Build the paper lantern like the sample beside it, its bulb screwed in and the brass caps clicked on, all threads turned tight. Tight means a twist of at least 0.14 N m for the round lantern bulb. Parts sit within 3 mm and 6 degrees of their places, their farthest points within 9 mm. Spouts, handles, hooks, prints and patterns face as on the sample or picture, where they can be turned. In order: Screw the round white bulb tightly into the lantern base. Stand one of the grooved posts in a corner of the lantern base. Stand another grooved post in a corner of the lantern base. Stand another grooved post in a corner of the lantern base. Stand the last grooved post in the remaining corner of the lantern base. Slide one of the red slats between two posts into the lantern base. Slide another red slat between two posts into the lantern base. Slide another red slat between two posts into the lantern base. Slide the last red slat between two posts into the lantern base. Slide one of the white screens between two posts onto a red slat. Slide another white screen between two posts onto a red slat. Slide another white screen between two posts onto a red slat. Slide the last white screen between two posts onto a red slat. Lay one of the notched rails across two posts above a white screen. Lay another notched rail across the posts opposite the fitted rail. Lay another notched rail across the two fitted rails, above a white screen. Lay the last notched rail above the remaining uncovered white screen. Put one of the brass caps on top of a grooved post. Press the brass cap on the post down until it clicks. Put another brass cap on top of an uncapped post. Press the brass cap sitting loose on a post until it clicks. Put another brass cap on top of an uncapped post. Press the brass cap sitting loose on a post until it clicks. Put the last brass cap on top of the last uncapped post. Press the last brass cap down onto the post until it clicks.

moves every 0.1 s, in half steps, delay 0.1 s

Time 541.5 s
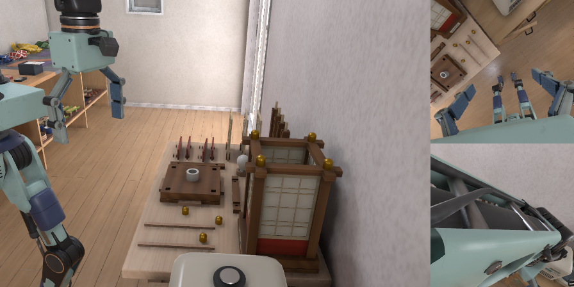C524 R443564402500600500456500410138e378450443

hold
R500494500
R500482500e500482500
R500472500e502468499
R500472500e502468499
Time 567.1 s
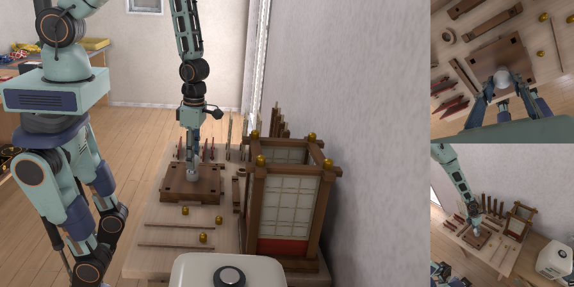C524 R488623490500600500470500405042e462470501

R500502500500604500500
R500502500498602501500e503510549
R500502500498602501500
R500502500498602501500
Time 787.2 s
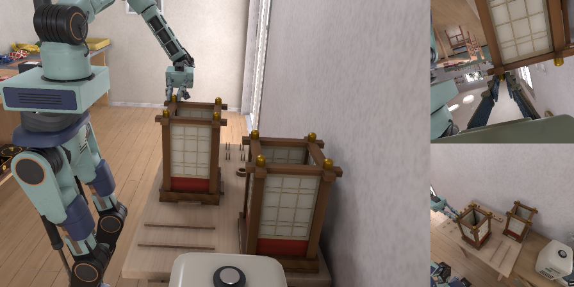C524 R471578512497514401600500497018e419498583

R500500500500500500500
hold
R500488500e493494500
R498470501e486478496
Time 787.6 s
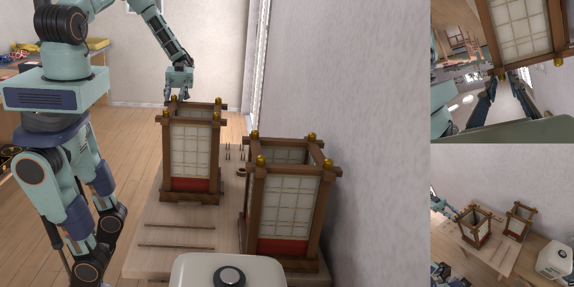C524 R471577512497514401600500497031e419498583

R498460501513502499500e486442480
R502464499534502499500
R502472499550504498500
R500478500557506499500
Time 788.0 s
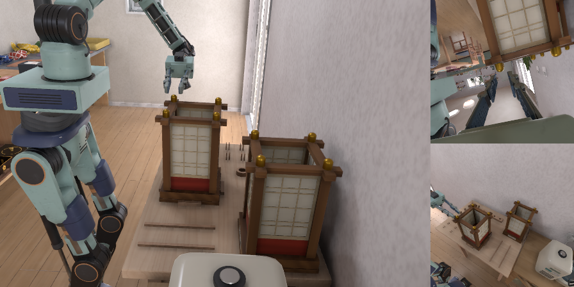C524 R471570512497531405600500496031e416478574

R501482497562506498469
R501488495564504495500
R499494494564506495500
R498498492562506496500
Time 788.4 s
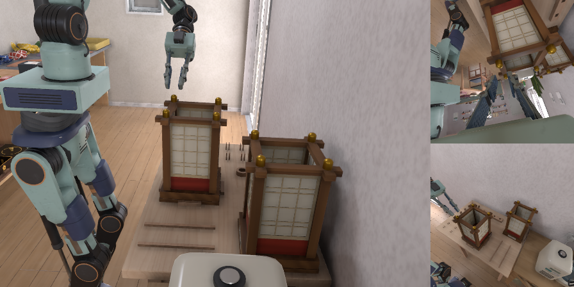C524 R471567511495571430600499492018e414451546

R499500491562506496500
R500500493561506494500
R500502493557506494500
R501506495548504495500
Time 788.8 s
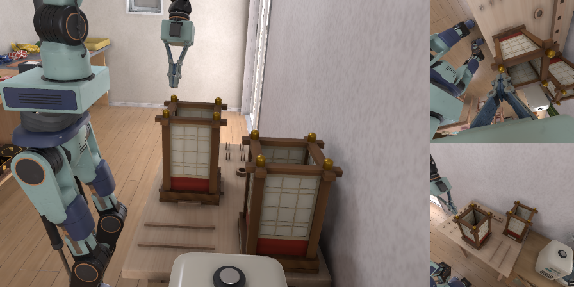C524 R471567510496595471599500488000e409440517

R502510496539502496500
R501512497532500495500
R501508497521500497500
hold
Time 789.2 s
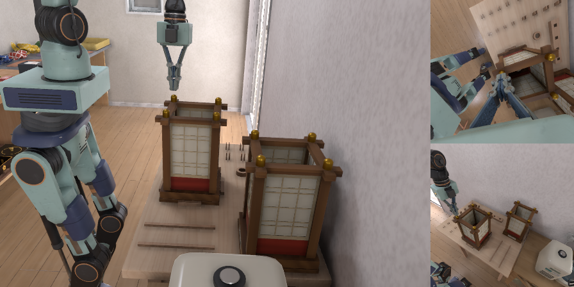C524 R471569508500600498599500486000e408438509

R500502500502500499500
hold
hold
R498506501
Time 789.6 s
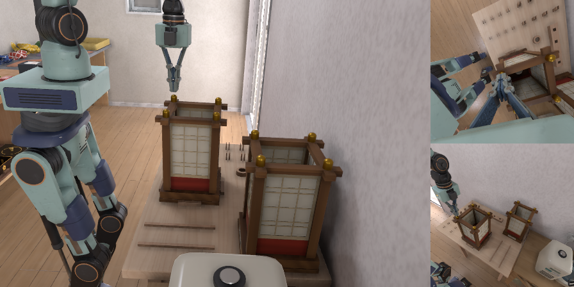C524 R471569508501600501599500486000e407438508

R498510501
R500508500
R500504500
R500506500
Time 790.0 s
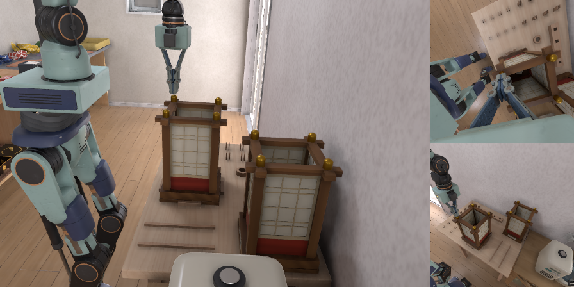C524 R471571508501600500599500486000e409439509

R500510500
R497516499
R497520499
R495528499e521508527
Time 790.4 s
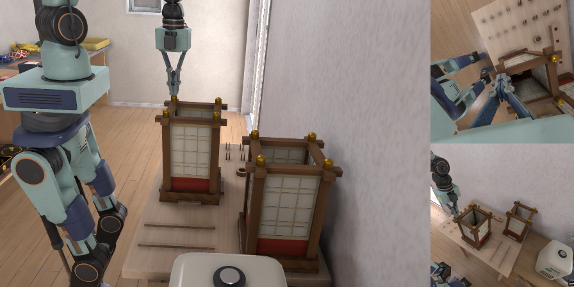C524 R471572508501600501599499486000e410439511

R495536499e525510531
R494536501e524510525
R493536500
hold
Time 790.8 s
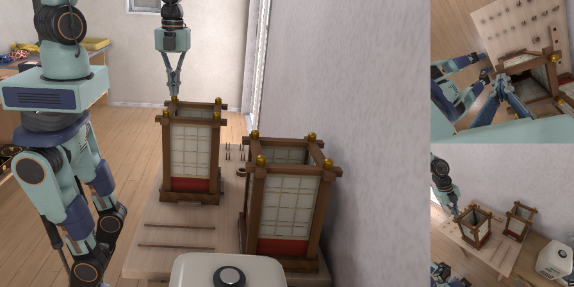C524 R471572508502600501599498486000e410439512

hold
R494520501
R497502502
R498476501
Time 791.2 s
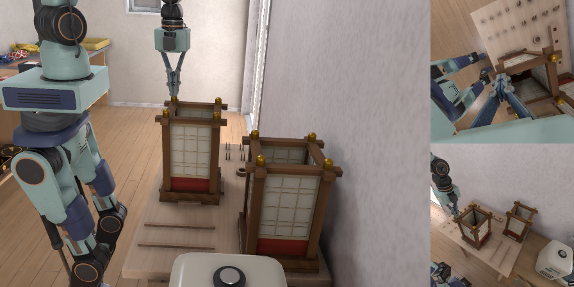C524 R471572508501600501599499486000e409439511

R501446502
R504430514
R508436525
R508462521
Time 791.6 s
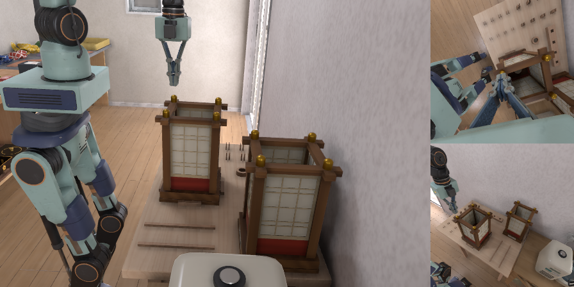C524 R472561510501600501599499486000e401437502

hold
hold
R503496512500500500540
R514478547500500500540
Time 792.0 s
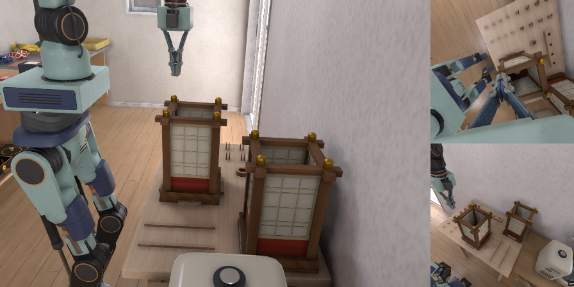C524 R472558512500600500599500486000e401437501

R526466580500500500540
R529468597498500501540
R528474595501500502540
R522482573501500502540
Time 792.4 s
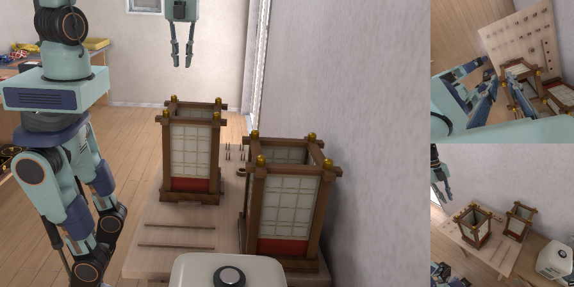C524 R478551530500600499599500487039e405438510

R515488545500500500534e515504517
R506494522502500499500
hold
hold
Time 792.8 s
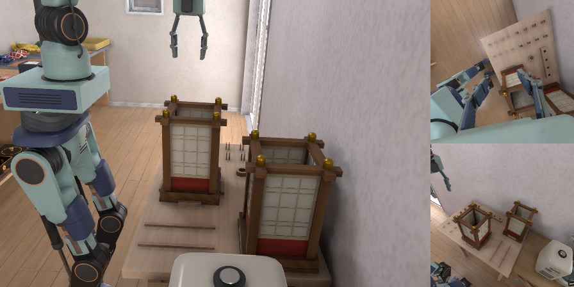C524 R481549538500600500599500486080e407439512

hold
hold
hold
hold
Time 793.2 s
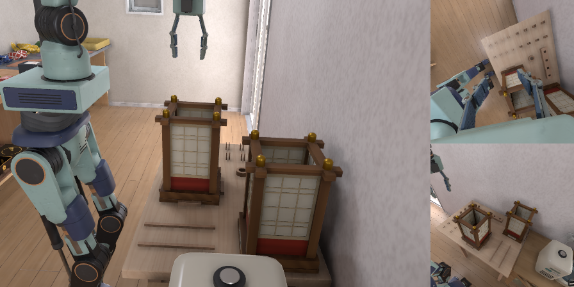C524 R480549538500600500599500486080e407439512

hold
hold
hold
hold
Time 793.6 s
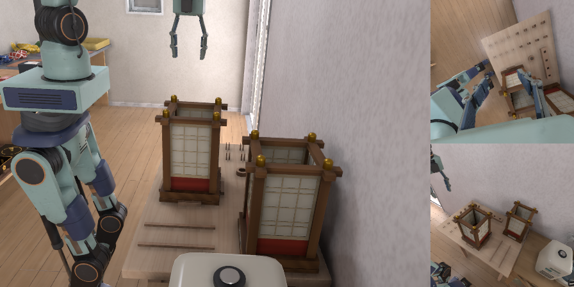C524 R480549538500600500599500486080e407439512

done
